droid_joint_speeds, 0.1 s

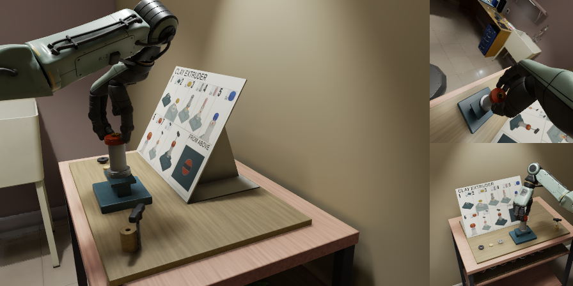R joints -33 25 83 40 -113 -89, 433 368 172, 0 1 -100, -73 69 1, 42, tips 20 23 149, 31 84 151, 8 84 151, -13 49 79. Torso joints 806. Camera 544 -419 376, 14 95 -29, 99 -15 -1

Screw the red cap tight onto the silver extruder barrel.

[0.09, -0.32, 0.48, 0.00, 0.45, 0.91, 0.78, 0.009, 0.049, 0.000, 0.001, -0.010, 0.001, 0.000, -0.011, -0.007, 0.000, 0.000, -0.017, 0.000]
